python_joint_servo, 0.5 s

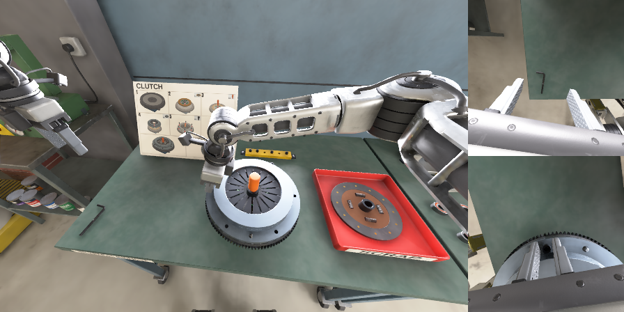R joints 91 11 -102 99 -91 64 3, 384 70 115, 2 25 -97, 99 -10 -1, 22. L joints 90 74 -77 95 -89 103 1, 419 419 232, -1 0 -100, -34 -94 1, 72. Torso joints 468. Base. Head 0 45. Camera 121 0 494, 71 0 -71, 0 -100 0
right.servo_j([1.594, 0.200, -1.775, 1.723, -1.588, 1.121, 0.059])
right.gripper.move(0.022)
left.servo_j([1.568, 1.291, -1.343, 1.658, -1.546, 1.799, 0.025])
left.gripper.move(0.072)
torso.move(0.468)
base.move(0.000, 0.000, 0.000)
head.move(0.001, 0.786)

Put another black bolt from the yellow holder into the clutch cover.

right.servo_j([1.655, 0.216, -1.716, 1.693, -1.516, 1.186, 0.064])
left.servo_j([1.568, 1.290, -1.343, 1.658, -1.546, 1.799, 0.025])
